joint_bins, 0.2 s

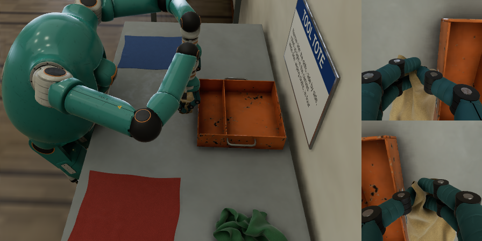R joints 95 52 -60 105 92 -100 -104, 459 -105 134, -2 -1 -100, -100 4 2, 0, tips 0 -10 146, 12 4 147, -12 6 145. L joints 95 48 -58 103 -91 101 72, 467 85 137, 0 0 -100, 100 -5 0, 0, tips 0 0 145, 12 -9 146, -12 -12 146. Torso joints 440. Base. Camera 479 -1045 1022, -3 70 -71, 100 4 0

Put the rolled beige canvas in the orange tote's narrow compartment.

132 123 127 109 125 127 113 0 128 128 128 128 128 128 128 128 128 132 124 127 112 127 129 119 0 128 128 128 128 128 128 128 128 128 128 128 128 128
